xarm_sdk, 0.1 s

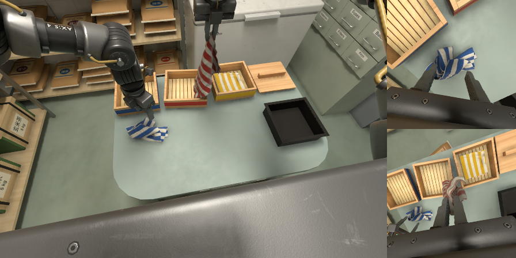R 649 -167 321, 15 -1 -99, -7 -100 0, 10. L 531 100 122, 0 0 -100, -77 -64 0, 59. Camera 115 -12 682, 48 -9 -87, -18 -98 0
right.set_servo_cartesian([649.1, -167.3, 320.9, 180.0, -8.6, -4.3])
right.set_gripper_position(80)
left.set_servo_cartesian([530.8, 99.6, 122.1, -180.0, -0.1, -50.0])
left.set_gripper_position(459)

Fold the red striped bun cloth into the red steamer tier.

right.set_servo_cartesian([627.0, -177.1, 320.9, 180.1, -7.6, -2.3])
right.set_gripper_position(39)
left.set_servo_cartesian([530.7, 99.9, 122.0, -180.0, -0.1, -50.0])
